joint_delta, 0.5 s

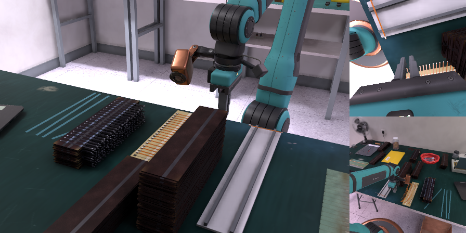R joints 14 -25 136 0 68 80, 373 -78 63, 0 -1 -100, 100 -6 0, 10. Camera 1165 100 470, -82 -33 -47, -37 93 1

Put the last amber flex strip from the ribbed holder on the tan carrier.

R339453553505497657500
